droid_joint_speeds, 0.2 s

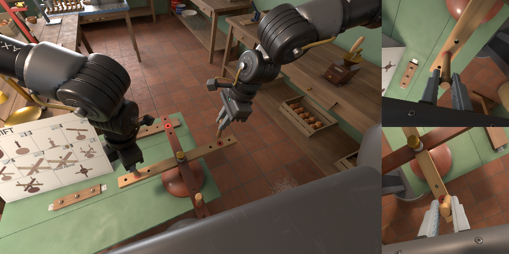R joints 122 43 -120 136 -53 9 98, 405 -209 294, 4 26 -96, 99 -12 1, 19. L joints 113 5 -109 128 -69 15 -37, 358 101 259, -5 16 -99, -92 -39 -2, 20. Torso joints 815. Base. Camera 121 -21 703, 58 -17 -80, -28 -96 0

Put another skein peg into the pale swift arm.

[0.01, 0.00, 0.00, 0.00, 0.00, 0.01, 0.00, 0.90, 0.03, -0.01, -0.05, 0.01, 0.06, -0.01, 0.01, 0.90, -0.002, 0.000, 0.000, 0.00]
